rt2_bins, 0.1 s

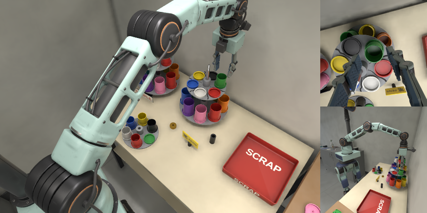R 699 187 268, 10 2 -100, 20 -98 0, 53. Base. Camera 114 -249 905, 33 53 -78, 81 -58 -6

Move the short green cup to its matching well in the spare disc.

0 127 128 122 128 128 128 157 128 128 128
